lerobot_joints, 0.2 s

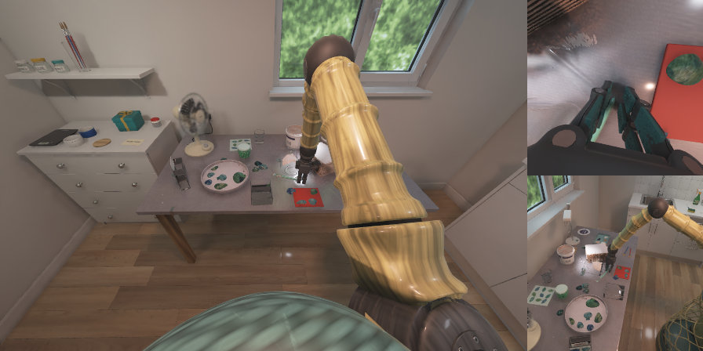R joints 120 16 -20 92 23 -24 80, 736 -552 770, 7 -5 -100, -82 56 -9, 21. Torso joints 633. Base. Head -24 42. Camera 126 -34 1489, 68 -30 -67, -41 -91 0
{"j1.pos": 120.4, "j2.pos": 15.8, "j3.pos": -20.4, "j4.pos": 92.2, "j5.pos": 23.0, "j6.pos": -24.2, "j7.pos": 80.4, "grip.pos": 19, "t1.pos": 633.5, "forward.pos": 0.0, "left.pos": 0.0, "turn_left.pos": 0.0, "pan.pos": -23.9, "tilt.pos": 41.9}

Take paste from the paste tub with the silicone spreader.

{"j1.pos": 120.2, "j2.pos": 15.9, "j3.pos": -20.3, "j4.pos": 92.2, "j5.pos": 23.0, "j6.pos": -24.0, "j7.pos": 80.3, "grip.pos": 19, "t1.pos": 633.0, "forward.pos": 0.0, "left.pos": 0.0, "turn_left.pos": 0.0, "pan.pos": -23.9, "tilt.pos": 41.9}
